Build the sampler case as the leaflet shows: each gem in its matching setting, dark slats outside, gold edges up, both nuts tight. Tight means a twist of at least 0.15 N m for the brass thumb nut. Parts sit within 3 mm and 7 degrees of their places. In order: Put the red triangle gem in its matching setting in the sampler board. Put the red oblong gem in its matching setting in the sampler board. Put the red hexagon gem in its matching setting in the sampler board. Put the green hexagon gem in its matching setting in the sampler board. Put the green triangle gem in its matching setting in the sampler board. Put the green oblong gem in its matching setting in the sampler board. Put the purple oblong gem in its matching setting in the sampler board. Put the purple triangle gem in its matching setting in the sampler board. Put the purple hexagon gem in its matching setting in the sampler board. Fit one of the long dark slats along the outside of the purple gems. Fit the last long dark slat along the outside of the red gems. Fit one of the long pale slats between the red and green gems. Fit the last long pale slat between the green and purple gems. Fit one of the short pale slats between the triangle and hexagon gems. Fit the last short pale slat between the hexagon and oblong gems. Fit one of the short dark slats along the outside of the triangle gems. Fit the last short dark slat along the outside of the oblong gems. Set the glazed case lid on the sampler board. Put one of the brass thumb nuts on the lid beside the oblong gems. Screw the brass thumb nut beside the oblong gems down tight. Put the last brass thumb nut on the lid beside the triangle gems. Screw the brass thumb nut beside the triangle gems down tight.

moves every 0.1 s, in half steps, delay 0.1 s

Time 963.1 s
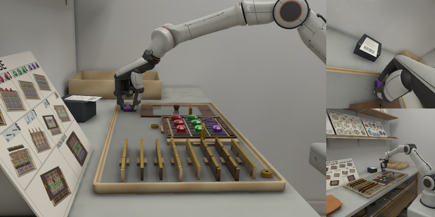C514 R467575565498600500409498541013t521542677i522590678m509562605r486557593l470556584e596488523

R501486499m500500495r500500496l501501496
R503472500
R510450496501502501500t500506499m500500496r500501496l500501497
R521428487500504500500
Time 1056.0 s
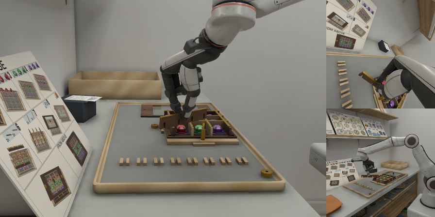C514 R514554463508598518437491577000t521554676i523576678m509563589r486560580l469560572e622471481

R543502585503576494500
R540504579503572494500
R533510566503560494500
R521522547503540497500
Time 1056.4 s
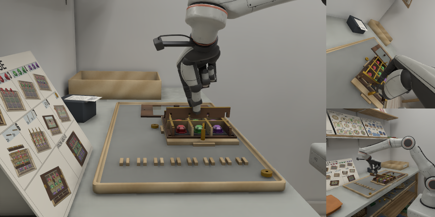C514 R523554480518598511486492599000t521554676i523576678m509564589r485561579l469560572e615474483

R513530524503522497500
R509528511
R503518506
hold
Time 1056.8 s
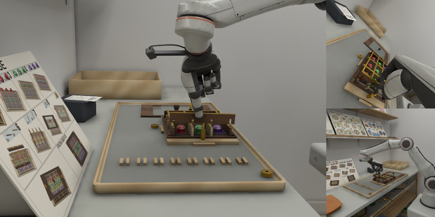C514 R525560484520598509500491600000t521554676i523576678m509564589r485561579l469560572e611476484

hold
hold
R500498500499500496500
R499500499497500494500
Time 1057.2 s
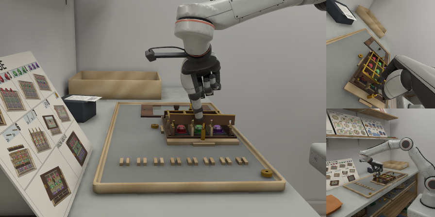C514 R525560484521597509500491600000t521554676i523576678m509564589r485561579l469560572e611476483

R497504500
R500506500
R501510501
R503512503
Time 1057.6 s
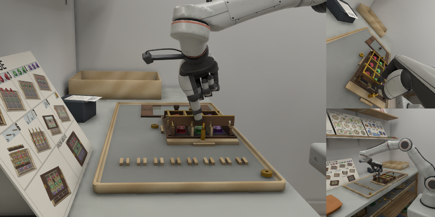C514 R525562484523597508500492600000t521554676i523576678m509564589r485561579l469560572e609477483

R503514503
R501514501
R501514501
R501510501
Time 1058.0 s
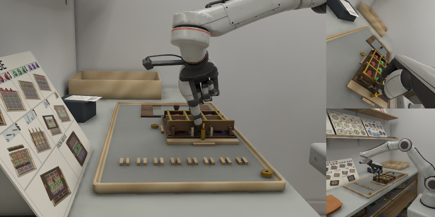C514 R525565484523597508500492600000t521554676i523576678m509564589r485561579l469560572e608478483

R501510501
R501512501
R501512501
R501508501
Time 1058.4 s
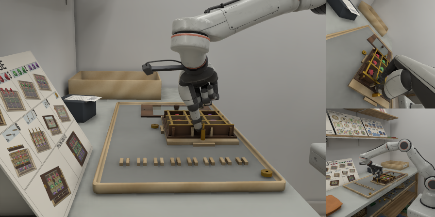C514 R525568484523597508500492600000t521554676i523576678m509564589r485561579l469560572e608478483

R501504501
hold
hold
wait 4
R503498500
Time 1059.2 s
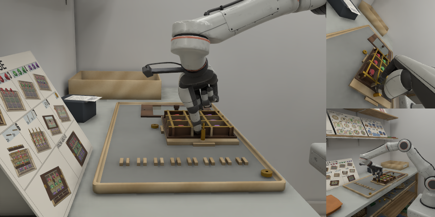C514 R525569484523597508500492600000t521554676i523576678m509564589r485561579l469560572e607478482

Rt503513496
hold
hold
Rt501506498i501493497
Rt499500500i500500501
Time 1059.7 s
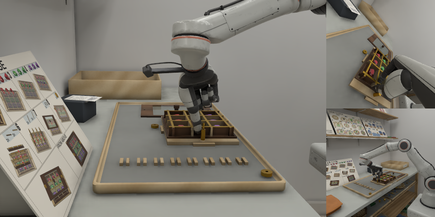C514 R525569484523597508500492600000t522554676i523576678m509564589r485561579l469560572e607478482

Rt500499500i500501500
Rt500498500i500501500
Ri500502499
Rt500497500i499503500
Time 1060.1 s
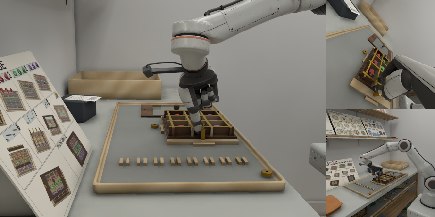C514 R525569484523597508500492600000t521552676i523578678m509564589r485561579l469560572e607478482

Rt500496500i499504500
Rt500496500i499504500
Rt500496500i499505500
Rt500496500r501500500l499500500
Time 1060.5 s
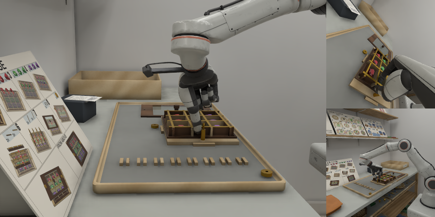C514 R525569484523597508500492600000t522551675i523580677m509564589r485561579l469560572e607478482

R503496503t499496501
R503488503i500504501
R503474503
R501458501i500501500r499500500l501500500
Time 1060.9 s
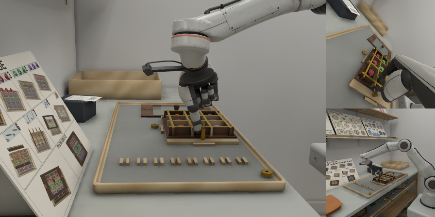C514 R525567484523597508500492600005t523547676i523583678m509564589r486561579l467560572e608478483

R503462500t497500500i499498500
R501482501499500499500t499502500i499500500m500500503r500497504l502498505
R501498501m500498510r500497509l502496507
Rt501502500i500501500m500499508r500497509l501498504
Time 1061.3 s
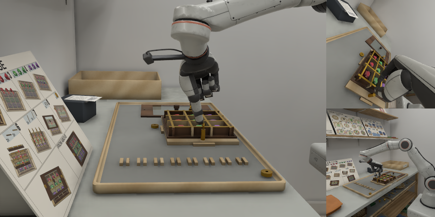C514 R525562484523597507500493600005t521548676i522584678m509564590r486558582l469558575e609477483

Rm500499510r500499504l501497505
R501490501t501494500i500506500m499500508r500500503l501498504
R501476501t500489500i499511500m499500507r500500503
R501460510r500500503l501500502
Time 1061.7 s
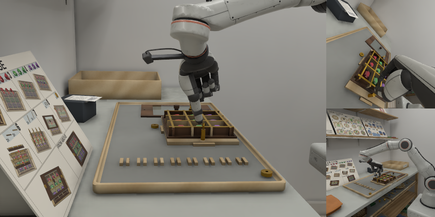C514 R525560484524597507500493600008t522546676i522587678m509562603r486557590l470554581e609477483

R500444525500500503500r500500503l500501502
R496446552499500504500i500502500
R492464582497498506500l500501502
R489486605497498508500
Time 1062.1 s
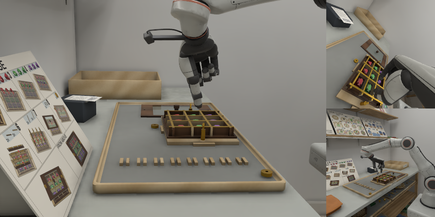C514 R524550492521598507500493600019t521538676i522595678m508562605r486557593l470555584e612474486

R487494617499498510500
R486496622499496510500r500500501
R487498623497496511500
R487498626497498511500
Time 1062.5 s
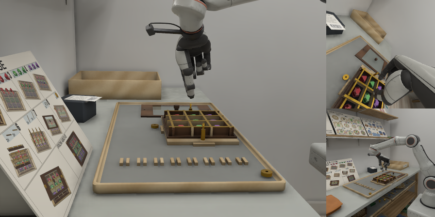C514 R520549517515599504497496600019t521538676i522595678m508562605r486557594l470556585e617470495

R487498626499498513500i500501500m499500500
R486508624499498513500
R486524624499496513500
R487544620500496511500
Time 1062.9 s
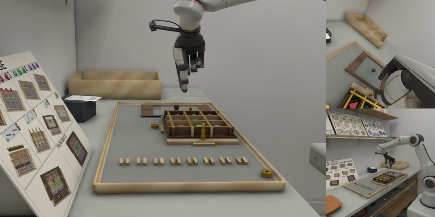C514 R516551544508600501496499600020t521538676i523595678m508562605r486557594l470556585e620469504

R489562613500498511500
R489562591500498511500i501500500m499499500
R494544559
R499524533
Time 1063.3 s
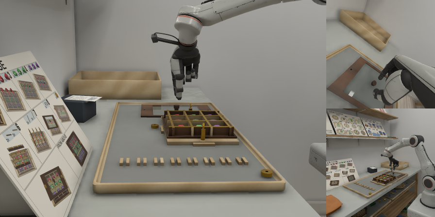C514 R513563566502600499493501600019t521538676i524595678m507562606r486557594l470556585e617470511

hold
Ri500501500
Ri501501500
R501500499m499500500
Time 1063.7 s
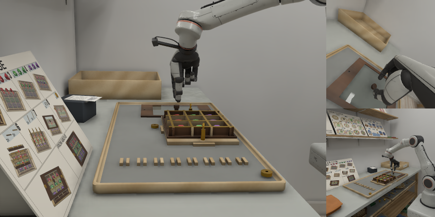C514 R513565569501600500493500600019t521538676i524595678m507562606r486557594l470556585e616471512

hold
hold
R501500499
R503500497499500501500
hold
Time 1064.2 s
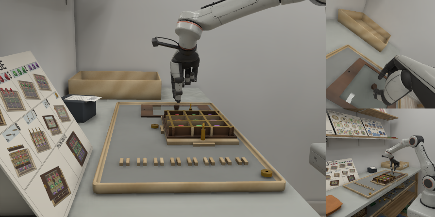C514 R513565569500600500493500600020t521538676i525596678m506562606r486557594l470556585e616471512

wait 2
Rm499498500
Ri499500500
Rm500498501
Rm500498501
Ri498500500m500499502
Rm500499502
hold
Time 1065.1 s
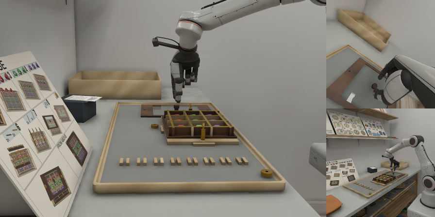C514 R513565568500600500493500600018t521538676i524596678m506558607r486557594l470556585e617471512

Rm501499502
Rm501499502
Rm501499502
Rm501499502
Rm501499502
Rm501499502
Rm500499502
R501496501m500499502
Rm500499502
